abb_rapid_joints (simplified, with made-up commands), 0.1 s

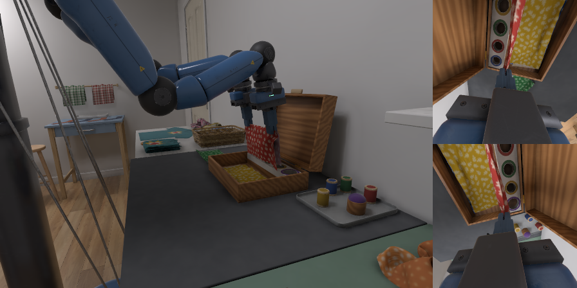R joints 3 24 91 -1 -106 -84, 599 -251 189, 15 -3 -99, 97 -17 16, 2. L joints -30 43 58 -3 -93 -71, 627 -84 189, 15 -3 -99, -97 17 -15, 2. Torso joints 783. Base. Camera 107 -834 332, 44 87 -24, 89 -46 -4
T_ROB_R: MoveAbsJ [3.4,24.1,90.6,-1.2,-105.8,-84.0], v10, fine, tool0;
T_ROB_R: g_MoveTo 1.9;
T_ROB_L: MoveAbsJ [-29.7,42.6,58.5,-2.7,-92.6,-70.8], v10, fine, tool0;
T_ROB_L: g_MoveTo 1.8;
Set_torso [783.3];
Set_base [0.0,0.0,0.0];

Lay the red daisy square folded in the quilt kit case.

T_ROB_R: MoveAbsJ [3.3,23.6,88.0,-1.1,-103.1,-83.9], v150, fine, tool0;
T_ROB_R: g_MoveTo 4.1;
T_ROB_L: MoveAbsJ [-29.6,43.1,54.4,-2.6,-89.5,-70.7], v200, fine, tool0;
T_ROB_L: g_MoveTo 2.8;
